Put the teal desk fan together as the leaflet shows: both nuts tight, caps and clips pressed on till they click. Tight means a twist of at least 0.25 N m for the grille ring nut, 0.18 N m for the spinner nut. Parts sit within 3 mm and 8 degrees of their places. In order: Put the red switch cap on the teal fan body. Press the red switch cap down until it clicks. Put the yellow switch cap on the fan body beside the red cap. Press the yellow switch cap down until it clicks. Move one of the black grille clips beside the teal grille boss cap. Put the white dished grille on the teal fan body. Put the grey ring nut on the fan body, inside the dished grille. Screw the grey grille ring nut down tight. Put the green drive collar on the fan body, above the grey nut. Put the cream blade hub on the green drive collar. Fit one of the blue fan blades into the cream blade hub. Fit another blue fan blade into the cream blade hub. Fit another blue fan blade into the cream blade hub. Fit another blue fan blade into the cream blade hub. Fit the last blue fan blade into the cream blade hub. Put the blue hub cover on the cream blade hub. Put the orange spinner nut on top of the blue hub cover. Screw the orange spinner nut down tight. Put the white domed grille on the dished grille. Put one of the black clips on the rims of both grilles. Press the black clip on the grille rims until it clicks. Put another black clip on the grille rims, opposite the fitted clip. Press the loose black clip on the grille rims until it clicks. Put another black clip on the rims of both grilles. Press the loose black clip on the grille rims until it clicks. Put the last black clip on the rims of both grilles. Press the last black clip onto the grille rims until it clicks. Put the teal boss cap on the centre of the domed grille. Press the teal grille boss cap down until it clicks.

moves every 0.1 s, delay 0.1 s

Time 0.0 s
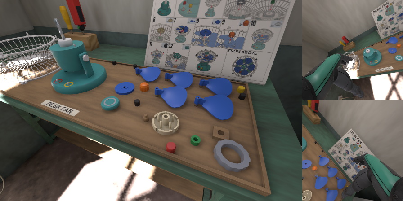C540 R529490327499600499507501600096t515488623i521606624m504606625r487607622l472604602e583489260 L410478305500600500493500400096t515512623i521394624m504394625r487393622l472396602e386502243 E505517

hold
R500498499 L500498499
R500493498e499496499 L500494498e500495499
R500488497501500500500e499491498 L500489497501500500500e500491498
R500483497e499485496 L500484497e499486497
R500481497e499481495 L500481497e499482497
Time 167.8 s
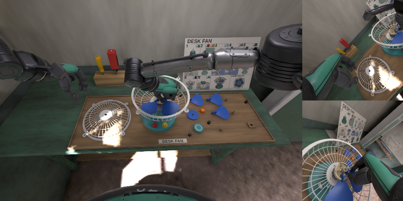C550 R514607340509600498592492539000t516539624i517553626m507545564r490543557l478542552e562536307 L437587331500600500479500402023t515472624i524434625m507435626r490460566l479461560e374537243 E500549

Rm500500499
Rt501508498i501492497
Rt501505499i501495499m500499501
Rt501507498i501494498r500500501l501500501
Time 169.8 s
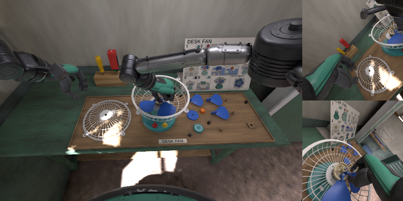C550 R513604340509600498593493535005t515533624i515561626m506544571r490540566l478540558e561531307 L437587331500600500479500402023t515472624i524434625m507435626r490460566l479461560e374537243 E500549

R510480503500495500500m500500502
R522483508500490500500m500500502l501499501e522476494
R535486512500486501500e534470490
R545491516500483501500
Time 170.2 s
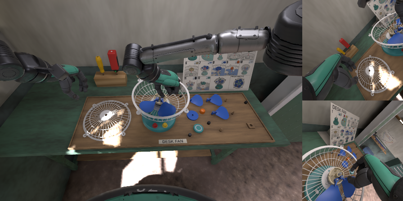C549 R520596342509600499589493544007t515531624i515563626m506544574r490540566l479539559e570522305 L437587331500600500479500402023t515472624i524434625m507435626r490460566l479461560e375538243 E500549

R550494519500481501500
R552502519499480501500
R551506520499480501500
R549512520500480502500
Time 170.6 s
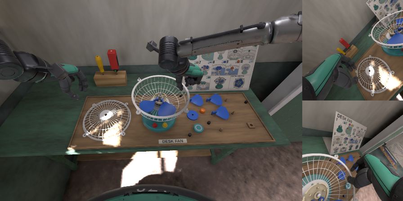C549 R539595350507600500574495567007t515531624i515563626m506544574r490540566l479539559e591519297 L437587331500600500479500402023t515472624i524434625m507435626r490460566l479461560e374538243 E500549

R547518521500480502500
R545525520500480501500
R542529520500480501500
R539534520500480502500
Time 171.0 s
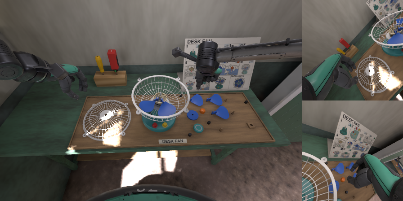C549 R558603358504600501553497585007t515531624i515563626m506544574r490540566l479539559e607524287 L437587331500600500479500402023t515472624i524434625m507435626r490460566l479461560e374538243 E500549

R536538519499480502500e519526483
R533541518499480501500e515528486
R531543518500480501500e508522492
R529541518500481502500e502519498
